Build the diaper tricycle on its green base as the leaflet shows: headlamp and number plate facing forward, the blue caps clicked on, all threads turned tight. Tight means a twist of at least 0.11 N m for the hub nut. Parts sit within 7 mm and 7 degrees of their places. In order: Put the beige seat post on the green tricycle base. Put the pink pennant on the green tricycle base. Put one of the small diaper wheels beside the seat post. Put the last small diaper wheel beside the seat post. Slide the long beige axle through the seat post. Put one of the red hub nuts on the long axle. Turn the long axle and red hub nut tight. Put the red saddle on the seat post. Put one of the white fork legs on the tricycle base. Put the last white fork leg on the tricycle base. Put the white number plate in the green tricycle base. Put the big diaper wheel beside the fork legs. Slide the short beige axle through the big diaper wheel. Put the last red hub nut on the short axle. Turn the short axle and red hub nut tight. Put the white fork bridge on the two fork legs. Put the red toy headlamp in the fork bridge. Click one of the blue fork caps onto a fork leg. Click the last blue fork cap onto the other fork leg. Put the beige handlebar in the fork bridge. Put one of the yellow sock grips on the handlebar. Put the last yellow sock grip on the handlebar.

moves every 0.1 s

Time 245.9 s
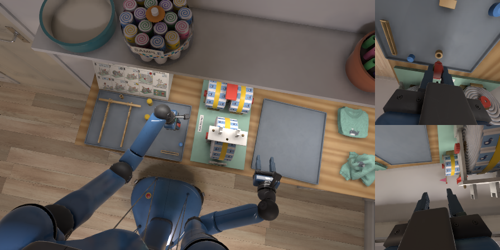C578 R586755269518550585402508516046e511765195 L489810317525597495518500598023e432754253

L524455504502500498500
L532451503503499498500
L537451502504499497500
L540452501505499496500
L540452500506499496500
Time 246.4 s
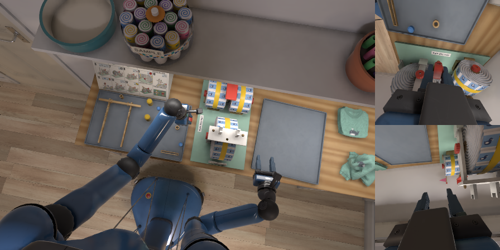C578 R586755269518550585402508516046e511765195 L507782319530595502516492598023e441748258

L540452498506499496500
L540453497505500497500
L541454497503500498500
L541455496
L541456493499500500500
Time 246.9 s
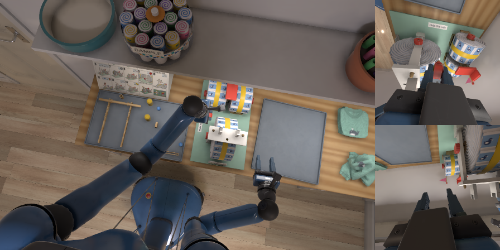C578 R586755269518550585402508516046e511765195 L529757318534594510515485598023e457735262

L540457490498500501500
L537463483495501503500
L532472474493501504500
L522490461493501504500
L512507453494501504500
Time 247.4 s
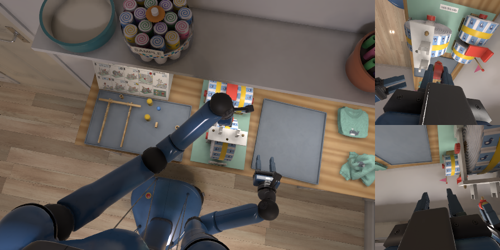C578 R587755269518550585402508516046e511765195 L548741306528596500517495598023e472718263

L503518457495501503500
L497521467
L496520479
L497515490
L499508497
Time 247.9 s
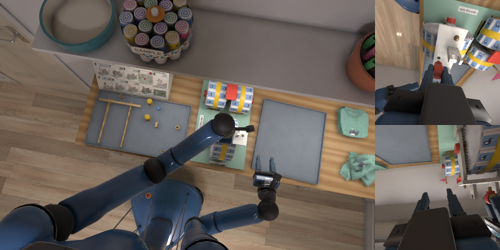C578 R586755269518550585402508516046e511765195 L548750290526597496518499598023e471727255

hold
hold
hold
hold
L499502501499500501500
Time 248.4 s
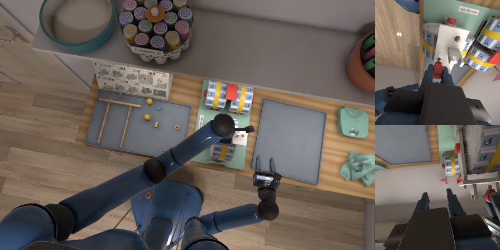C578 R586755269518550585402508516046e511765195 L548751290526597496518500598023e471727254

L500505501
L500506501
L500507501
L500508500
L500509499
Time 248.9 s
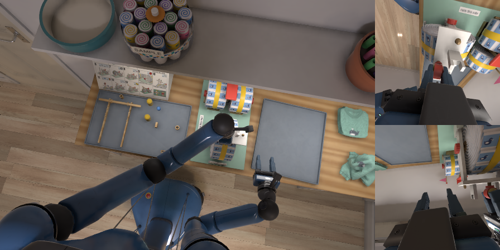C578 R586755269518550585402508516046e511765195 L548754290525597495518501598023e470728255

L499507499
L499504500
hold
hold
L500500500
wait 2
L500500500500500500517
hold
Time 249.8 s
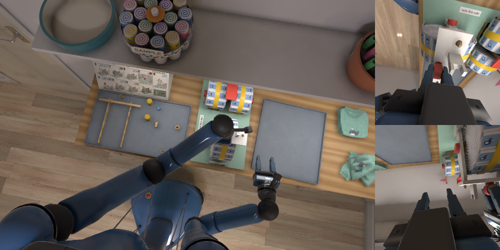C578 R586755269518550585402508516046e511765195 L548757290525597495518501598023e470729254

hold
hold
hold
hold
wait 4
L499497500
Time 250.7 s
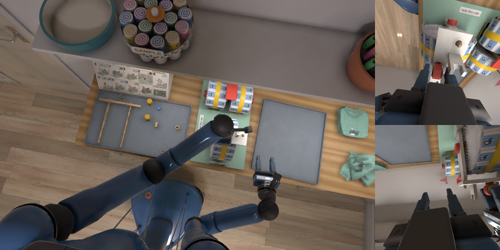C578 R586755269518550585402508516046e511765195 L548757290525597495518501598040e470729254

L498493500
L497487501
L495481501
L497478504
L500479510
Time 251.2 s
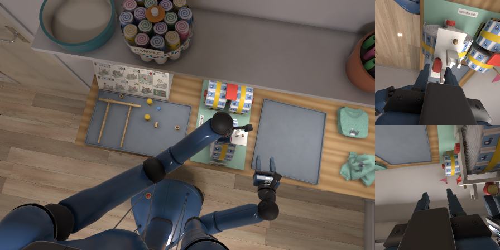C578 R586755269518550585402508516046e511765195 L547749291525597495518500598040e471727256

L506483523502500500500
L513489539506501500500
L509499548510502499500
L496510550514502498500
L477520542516503499500
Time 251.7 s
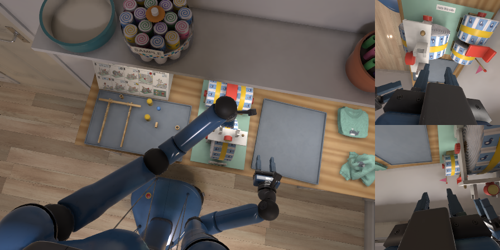C578 R587755269518550585402508516046e511765195 L549747312526596507520487597040e473717263

L459526530518504501500
L447529519518504503500
L443530511516505506500
L443530506513507509500
L443531504511508512500
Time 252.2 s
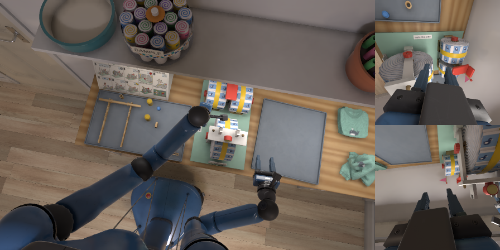C578 R586755269518550585402508516046e511765195 L522762322521592533532462587040e455741256

L443533504510509515500
L444535505509510517500
L445536507507512519500
L446538509505514521500
L449540512504515522500
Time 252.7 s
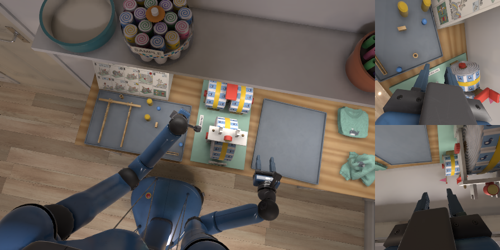C578 R586755269518550585402508516046e511765195 L492781325500589545561465571040e438755246

L453542515502515523500
L457544519501515522500
L461546522501514520500
L467544522501512516500
L473540521500510512500
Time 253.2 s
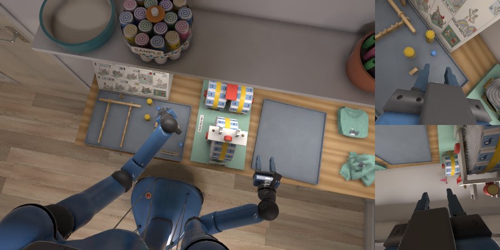C578 R586755269518550585402508516046e511765195 L469805336479584550586492550040e431758244

L480532518500507508500
L488522513500503505500
L494513507500501502500
L498505503
hold
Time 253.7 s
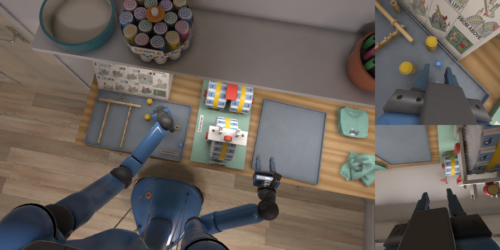C578 R586755269518550585402508516046e511765195 L462817342475582551590500544040e430756248

hold
hold
L499506505501501500500
L498513510
L497517512
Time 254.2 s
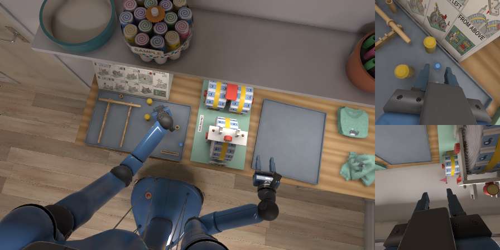C578 R586755269518550585402508516046e511765195 L462820344475582552590500543040e431756249

L496516511
L496512508
L498506504501500500460
L500502501
hold
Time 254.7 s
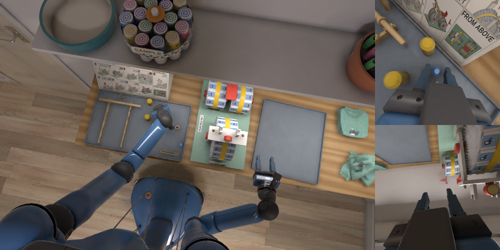C578 R586755269518550585402508516046e511765195 L460825347475581553590500543029e432754253

hold
hold
hold
L499499500
L499496500
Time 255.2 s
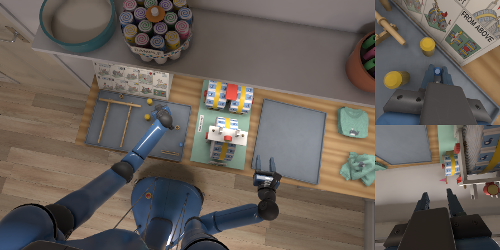C578 R586755269518550585402508516046e511765195 L460825347475581552590500543021e432754253

L501491499
L506486497500503500500
L513482494500508500500
L527475488500518499500
L539468481500527499500
